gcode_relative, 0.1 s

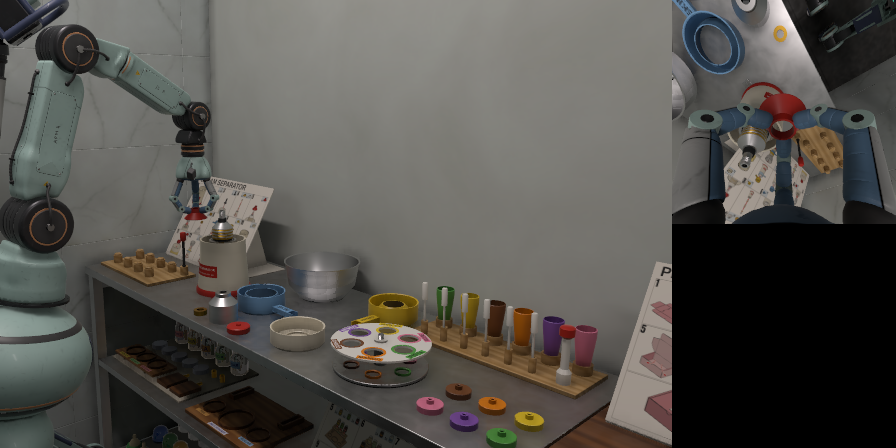R 372 29 244, 0 0 -100, -43 90 -1, 24, tips 0 -22 131, 17 9 132, -16 9 132. Base. Camera -517 -1433 567, 68 71 -20, 72 -69 1

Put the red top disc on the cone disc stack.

G91 G1 X18.6 Y7.2 Z5.1 A0.0 B0.0 C0.0 S9.5
M100 (middle) -0.9 0.1 0.6
